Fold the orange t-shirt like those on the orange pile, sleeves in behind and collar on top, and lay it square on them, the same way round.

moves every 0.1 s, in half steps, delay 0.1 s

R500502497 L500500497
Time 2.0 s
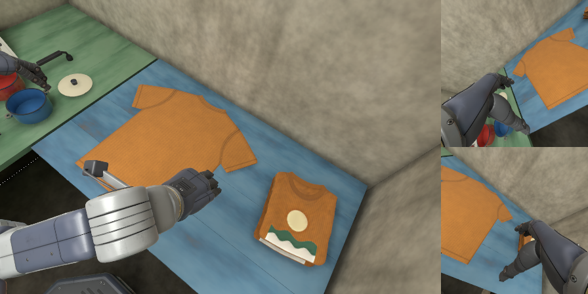C557 R495626296500600500560500580096t515488623i521606624m504606625r487607622l472604602e419616270 L401616349500600500440500420096t515512623i521394624m504394625r487393622l472396602e318606326

B504502500
B513507500
R500502500 B525514500
B536520500
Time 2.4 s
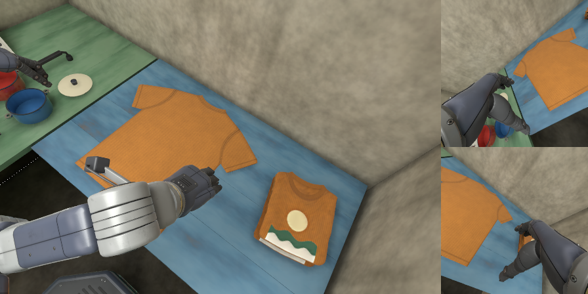C557 R496625299500600500560500580096t515488623i521606624m504606625r487607622l472604602e419616273 L401615352500600500440500420096t515512623i521394624m504394625r488393622l472396602e318606328

B545524500
L500504503 B549526500
B550526500
B547525500
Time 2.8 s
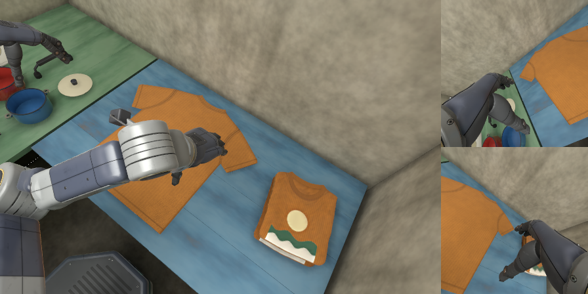C557 R499626323500600500560500580096t515488623i521606624m504606625r487607622l472604602e422616294 L405616376500600500440500420096t515512623i521394624m504394625r487393622l472396602e321606349

B540522500
B531517499
B520511499
B508504500
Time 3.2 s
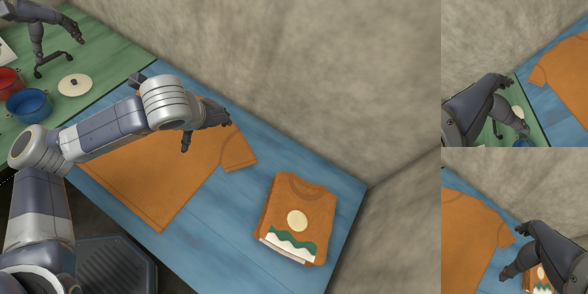C557 R502626342500600499560500580096t515488623i521606624m504606625r487607622l472604602e426616314 L408616395500600499440499420096t515512623i521394624m504394625r487393622l472396602e324606369

hold
hold
hold
hold
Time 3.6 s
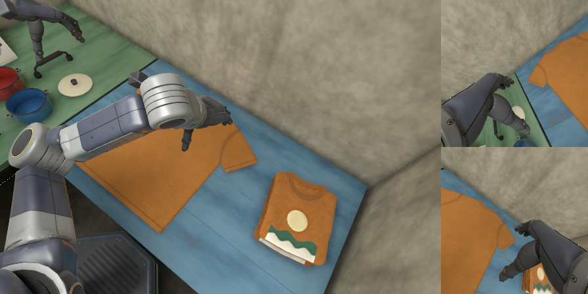C557 R502625341500600500560500580096t515488623i521606624m504606625r487607622l472604602e426616316 L408615394500600500440500420096t515512623i521394624m504394625r488393622l472396602e325606371

hold
hold
hold
hold
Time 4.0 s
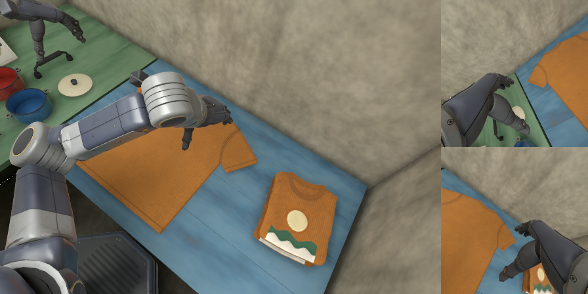C557 R502626342500600500560500580096t515488623i521606624m504606625r487607622l472604602e426616316 L408616395500600500440500420096t515512623i521394624m504394625r487393622l472396602e325606371

hold
R477502500500494500500t500504501i500496501m500496500r500496500l500497502 L509506505500506500500t500496501i500504501m500504500r500504500l500503502
R456502502500486500500t500512501i500488501m500488500r500488500l500491505 L519512515500512500500t500489501i500512501m500512500r500512500l500509505
R442502504500480500500t500511501i500488501m500488500r500488500 L524516522500514500500i500512501m500512500r500512500
R436504506500478500500t500513500i500488500m500488500r500488500l501491504 L526518523500516500500t500487500i500512500m500512500r500512500l501509504
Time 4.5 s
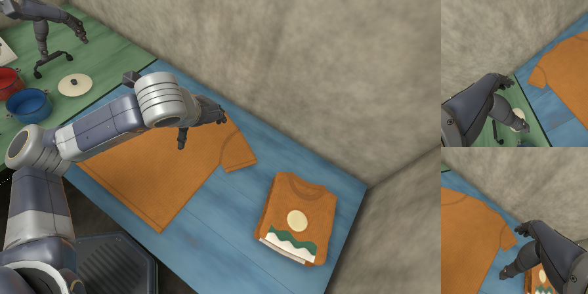C557 R498626342500600500556500583094t515493624i521600626m504602625r488602622l472601604e423617315 L410617397500600500436499423094t515508624i521400626m504398625r488398622l472399604e326607372

R431506506500476500500t500512500i500489500m500488500r500488500l501491503 L528522526502518499500t500488500i500511500m500512500r500512500l501510503
R428506505500474500500t500512500i500489500m500488500r500488500l501491502e451504472 L529524528502518499500t500487500i500511500m500512500r500512500l500510502
R422510505501474502500t500513500i500489500m500488500r500488500l500488501e436486463 L532528528502520499500t500486500i500511500m500512500r500512500l500512501
R419512507501472502500t500512500i500489500m500488500r500488500l500487500e439486461 L533532530502522499500t500488500i500511500m500512500r500512500l500512500
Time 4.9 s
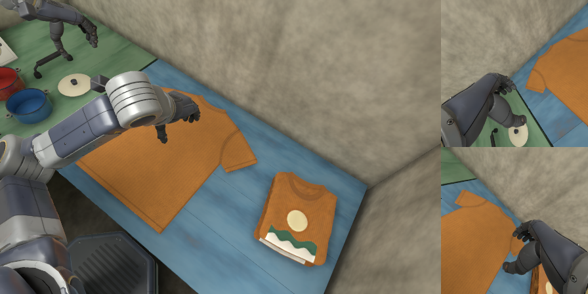C557 R483627344501600500540500591062t515508624i521585626m504586625r488586622l473589609e414619310 L416622403500600499427500432062t515492624i521415626m504414625r488414622l473412609e331611375

R418514505500470500500t500503500i500498500m500499500r500495500l500494500e452502461 L533534530500524500500t500496500i500502500m500501500r500505500l500505500
R418516505500468500500t501514498i500493499m500496499r500495500l500496500e457512460 L535536531500524500500t501486498i500508499m500504499r500505500l500504500
R418520505500468500500t500502500i500497500m500497500l500498500e460514458 L536538530502524499500t500498500i500503500m500503500
R418520505501466502500t500503500i500497500m500498500 L535540529502526499500t500492499i500507499m500505499
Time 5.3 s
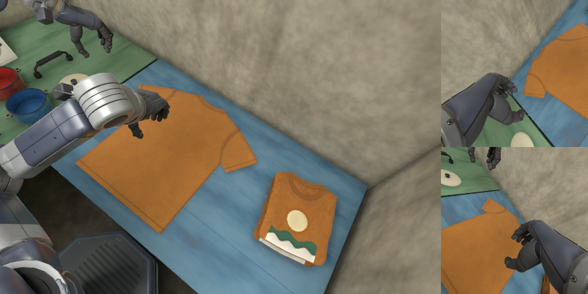C557 R465630346500600500519500598044t515519624i521577625m504578625r488576622l473578609e402619301 L423629411500600499416499446043t515481624i521424625m504422625r488424622l472422609e337615377

R421522503501466502500t501513497i500491498m500494499 L532542528502526499500t499504501i500499500m500502500l500501500
R423524502500466500500t500498500i500499500m500499500 L531546527502524499500i500499500
R426526502500466500500i500501500m500499500 L530546525501524502500
R427528501498466501500i500505501e477514464 L530546525501526502500e532510508
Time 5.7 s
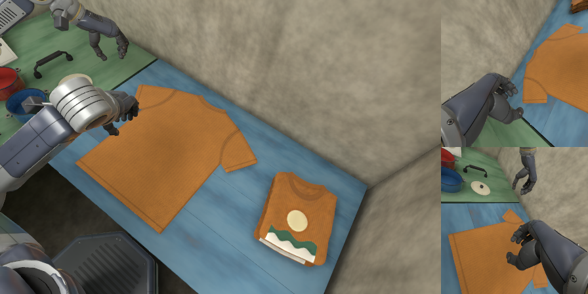C557 R447634348500600500493500600026t516529623i521568624m504572625r488574622l473576609e395623292 L431638417500600500407500464036t515478624i521427625m504426625r488426622l472424609e343620379

R432534500498468501500e480514465 L528546524502524499500e531510507
R434542500501468502500e486522465 L526546520502522499500
R439548499501468502500e490528467 L524548517502522499500
R444552500500470500500e493528468 L522550518502520499500
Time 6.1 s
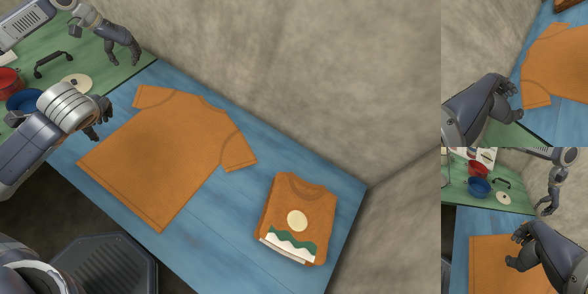C557 R434640348500600500471500596038t515521624i521573625m504573625r488574622l473576609e391627284 L436647423500600500402500479038t515480625i521427625m504426625r488426622l472424609e351623381

R449552499500472500500e501534472 L521548517500518500500
R453552498501472502500e506540475 L519548511500518500500
R458552498501474502500 L516546511500516500500
R463548498500478500500 L515542509502514499500
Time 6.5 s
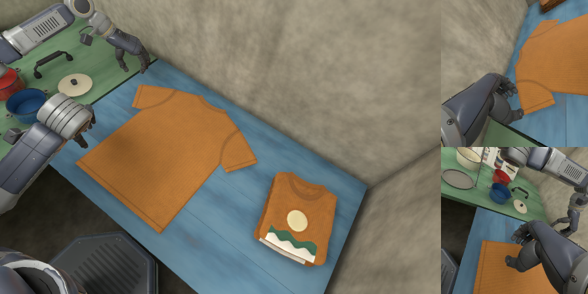C557 R420653349500600500448500585038t515520624i521573625m504573625r488574622l473576609e391635278 L442659427500600500400500496038t515480625i521427625m504426625r488426622l472424609e358626381

R468542497500480500500 L512536509502512499500
R475536497501484502500 L509532505501510502500
R486522495501492502500 L506518501501506502500
L502506499
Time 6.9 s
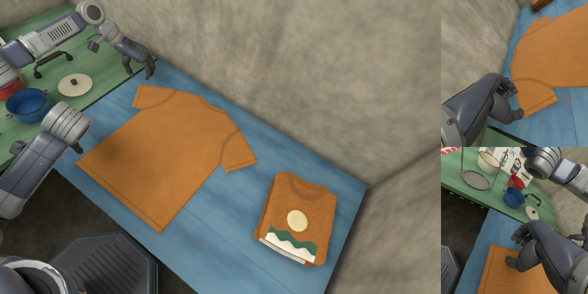C557 R413662349500600500435500576038t515520624i521573625m504573625r488574622l473576609e392640274 L444668429500600500400500506038t515480625i521427625m504426625r488426622l472424609e364628381

hold
hold
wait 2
R500502497 L500498497
L501498494
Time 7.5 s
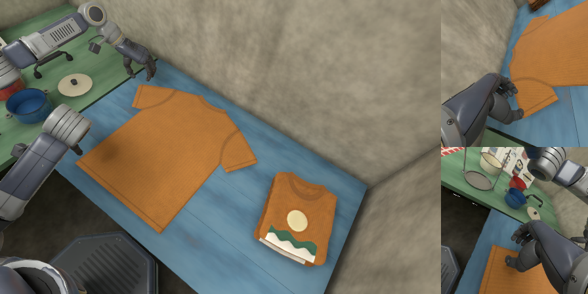C557 R412663348499600500435500576038t515520624i521573625m504573625r488574622l473576609e392641274 L445668429500600500400500507038t515480625i521427625m504426625r488426622l472424609e365628381

hold
hold
hold
R500510497500498500500 L500508500
R500520497500496500500 L502516499
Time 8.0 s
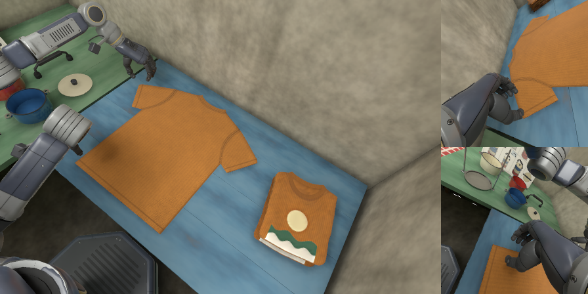C557 R412663348499600500435500576038t515520624i521573625m504573625r488574622l473576609e392641274 L445668429500600500400500507038t515480625i521427625m504426625r488426622l472424609e365628381

R502528496502496499500e502510493 L502522499500502500500
R501534494502496499500e503510490 L502524499
R499536496500494500500 L502526499
R500538497500494500500 L502528499
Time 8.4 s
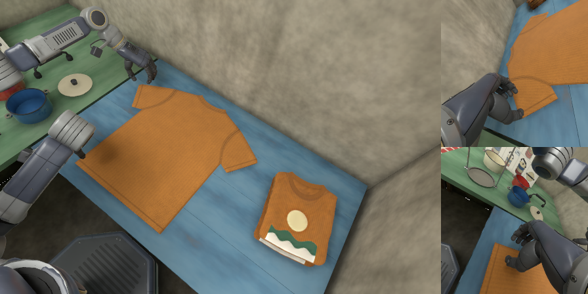C557 R413669348500600500432500574038t515520624i521573625m504573625r488574622l473576609e393643272 L445672429500600500400500507038t515480625i521427625m504426625r488426622l472424609e366630381

R502538496500494500500 L502530499
R501538494500494500500 L502528499
R500536497500494500500 L502528499
R500534497500496500500 L502526499
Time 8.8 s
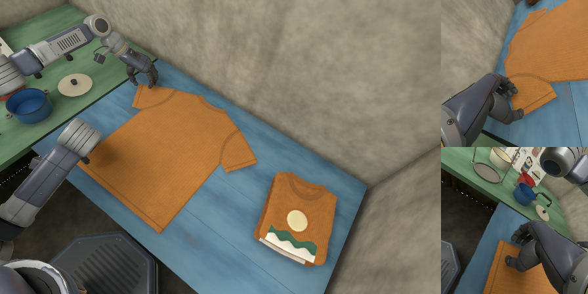C557 R413677348500600500429500570038t515520624i521573625m504573625r488574622l473576609e395647270 L445679430500600500400500507038t515480625i521427625m504426625r488426622l472424609e367632380

R502530496502496499500 L502522499
R499524496502496499500e502506493 L502516499
R499514496 L502508499
hold
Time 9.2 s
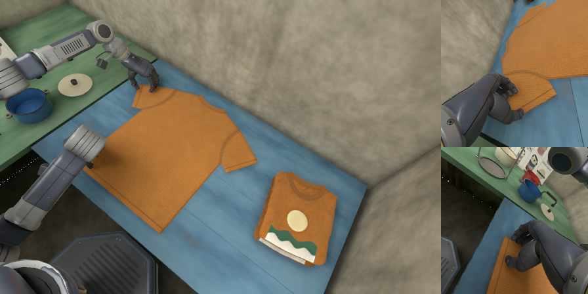C557 R413683348501600500427500568038t515520624i521573625m504573625r488574622l473576609e397650269 L446683430500600500400500507038t515480625i521427625m504426625r488426622l472424609e368634379

L499500498
hold
hold
R500504500 L500504497
R500506500 L500506497
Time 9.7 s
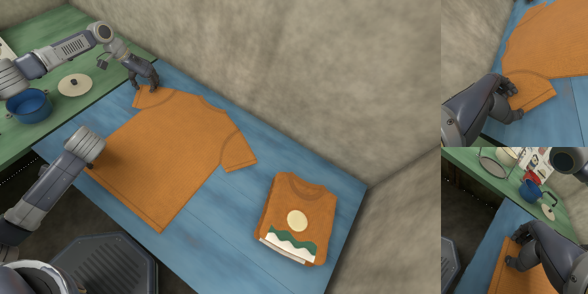C557 R413684347501600500427500568038t515520624i521573625m504573625r488574622l473576609e397649269 L446684430500600500400500507038t515480625i521427625m504426625r488426622l472424609e368634379

R500506497
hold
hold
hold
R500504497 L500504497
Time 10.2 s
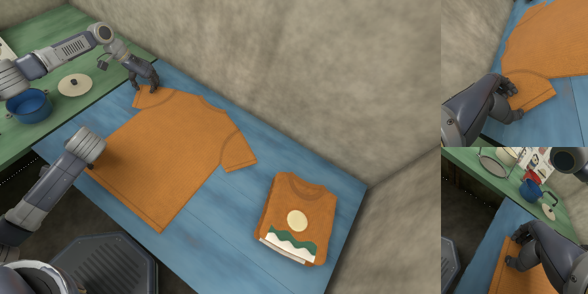C557 R413684347501600500427500568038t515520624i521573625m504573625r488574622l473576609e397650269 L446684430500600500400500507038t515480625i521427625m504426625r488426622l472424609e368634379

R500506497 L500506497
hold
hold
R502504499501500502500t500504500i500496500m500496500r500495500l500496500 L499504498499500496500t501495500i500504500m500503500r500504500l500504500
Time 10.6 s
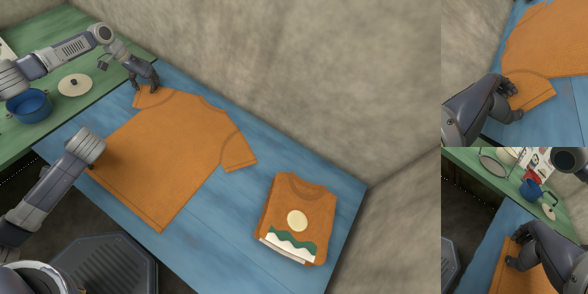C557 R413685347501600500427500568038t515520624i521573625m504573625r488574622l473576609e397650268 L446685430500600500400500507038t515480625i521427625m504426625r488426622l472424609e368635379

R502504499502500503500t500505500i500495500l500495500 Lm500504500r500505500l500505500
R502504496502500503500m500496500r500495500l500495500 L500506497499500496500t500494500i500504500r500505500l500505500
R502504496t500504500i500495500m500496500r500495500l500495500 L503506498t500495500i500505500m500504500r500505500l500505500e498498501
R504504495t500504500i500495500m500496500r500495500l500495500 L503506498500500500500t500495500m500504500r500505500l500505500
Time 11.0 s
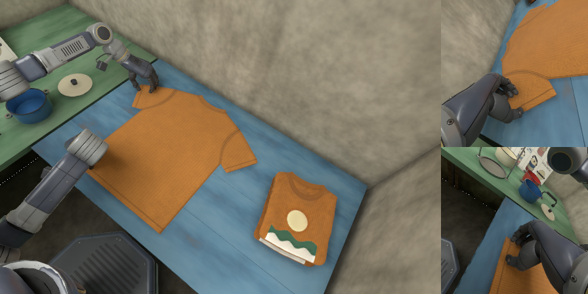C557 R413685347499600501427498568031t515523624i521569625m504569625r488568622l473571609e397650268 L446685430503600500400503507031t515476625i521431625m504430625r488431622l472429609e368635378

Rt500504500i500495500m500496500r500495500l500495500 L506506498t500495500i500505500m500504501r500505500l500505500
R504504495t500504500i500495500m500496500r500495500l500495500 L506506498t500494499i500505500m500504500r500505500l500505500
R505504496t501504500i500495500m500496500r500495500l500495500 L506506498t500494500i500505500m500505500r500505500l500505500
R505506496t501504500i500495500m500496500r500494500l500495500 Li500505500m500505500r500505500l500505500
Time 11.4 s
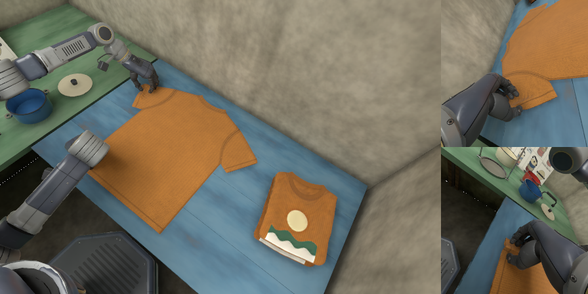C557 R414685346499600502427498568021t514527624i521562625m504564625r488562622l472564609e397651268 L447685430502600500400502508020t515471624i521437625m504435625r488437622l472435609e368634379

R504504495t500504500i500495500m500495500r500494500l500495500 L504506499t500496500i500505500m500505500r500505500l500505500
R504504495t500504500i500495500m500495500r500494500l500495500 L506506498t500495500i500505500m500505500r500505500l500505500
R504504495t500504500i500495500m500495500r500494500l500495500 L506506498t500494500i500505500m500505500r500505500l500505500
R504504495t500505500i500494500m500495500r500494500l500495500 L506506498i500506500m500505500r500505500l500505500
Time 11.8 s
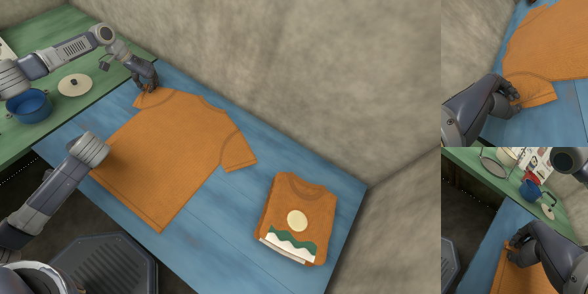C557 R415685346499600502427498568012t515531624i521556626m504559625r488555622l472558609e397651268 L448685430502600500400502507009t514466625i521443626m504441625r488444622l472442609e369634379

R504504495t500505500i500494500m500495500r500494500l500495500 L505506496t501494500i500506500m500505500r500506500l500505500
R505504496t500505500i500494499m500495500r500495499l500495500 L505506496t501493500i500506500m500505500r500506500l501505500
R505504496t501506500i500494498m500495500l500495500 L506506498t501493500i500507499m500505500r500506500l501506500
Rt500506500m500495500 Lt501496499m500506500
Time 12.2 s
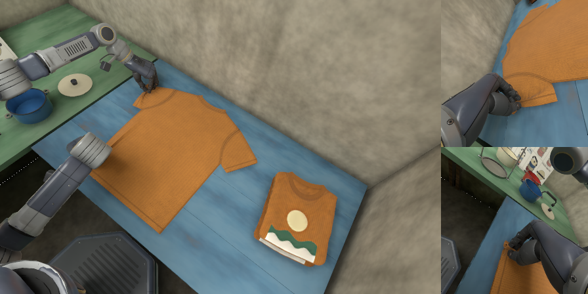C557 R415685345499600502426498568003t515535625i521551626m504553626r487548622l472552609e398651268 L449684430502600500400502507001t515463626i521448626m504447626r488450622l472448609e370634379

Rt500507500m500494500r500499500 Lm500506499
Rt501510497i499495498m500497498 Lt501487496i499507498m500502498
Rt503524491i498487495m501492496 L499508498t503473490i498513495m500504496
Rt505536483i497480491m501489494 Lt505461482i497519491m501507495
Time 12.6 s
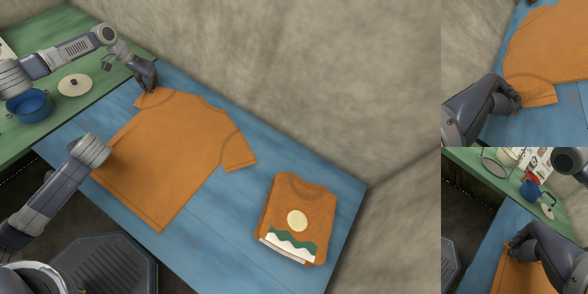C557 R415685345499600502426498568000t514537626i521551626m504551626r487547622l472549609e398651268 L450684430503600500400503508000t515463626i521449626m504450625r488453622l473451609e371634379

Rt505538480i498478489m501488493 Lt505459479i498521490m501509495
hold
Rm502489494
Rm502490495
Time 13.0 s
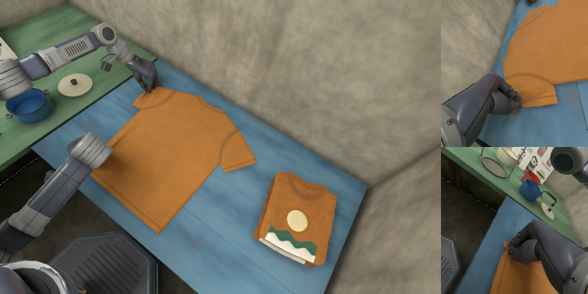C557 R415685345499600502427498568000t514539625i521551626m503549625r487547622l472549609e398651268 L449684430503600500400503508000t514461625i521449626m504449625r488453622l473451609e371634379

hold
hold
Ri497477489
hold
R500502497i497477489 L500498497
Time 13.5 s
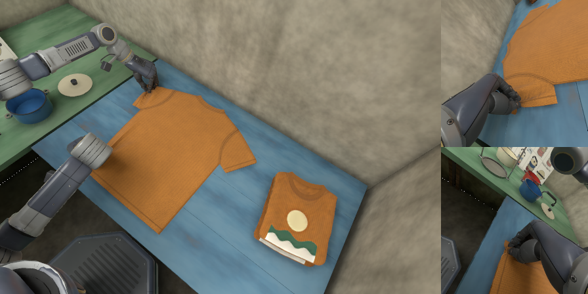C557 R415685345499600502426498568000t514540624i521551626m502549625r487547622l472549609e398651268 L449684430503600500400503508000t514461625i521449626m504449625r488453622l473451609e371634379

R502496496501500502500t506536481m503490495 L502486496500502500500
R502490496 L506472495501504502500
R504484495502500503500 L509462493
R505484494504500505500 L513460490500504503500
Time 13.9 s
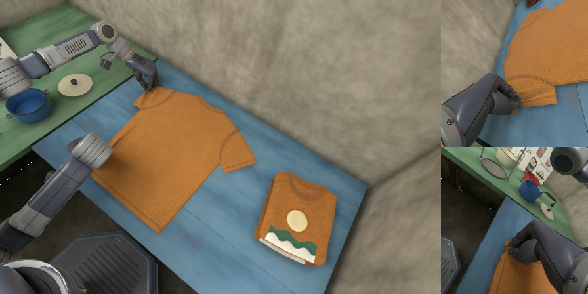C557 R416684345498600502426497568000t514540624i522551626m502549625r487547622l472549609e398651268 L450681429502600500400502509000t514461625i521449626m504449625r488453622l473451609e371633380

R505486494505500504500 L516458488500504503500
R507488492505500504500 L522456483501506504500
R508488491505500506500e495494504 L525456480501506504500
R511488489505500506500 L529458475500508503500
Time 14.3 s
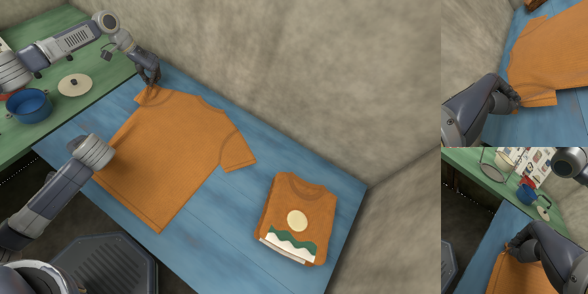C557 R417680344495600505427493567000t514540624i522551626m502549625r487547622l472549609e398651268 L454672427500600500401500512000t514461625i521449626m504449625r488453622l473451609e373628381

R511490489506500505500 L535462473500508503500e522472506
R511494489506500508500 L536466472501508504500e522472503
R513494487506500508500 L536472472501506504500e526478500
R514494489505500506500 L536478472501506502500
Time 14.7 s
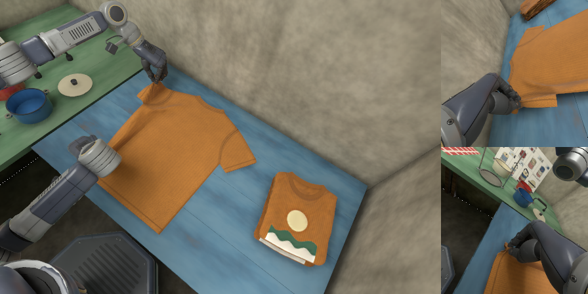C557 R419678342490599510427486567000t514540624i522551626m502549625r487547622l472549609e397651268 L461663422497600500402497518000t514461625i521449626m504449625r488453622l473451609e378622382

R511496489505500506500 L537482469501508502500
R511498489506500505500 L537484469501508502500
R511500489505500504500 L535488473500506503500
R511500491504500505500 L532492475500504503500
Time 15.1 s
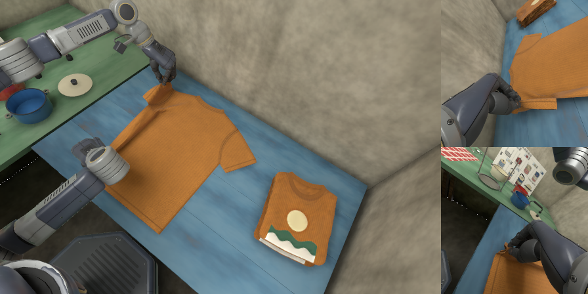C557 R422676340485598514428480566000t514540624i522551626m502549625r487547622l472549609e398651269 L469659416495600501403495523000t514461625i521449626m504449625r488453622l473451609e384619382

R509502493504500505500 L528494478501504502500
R506502495 L518498484
L508500491
hold
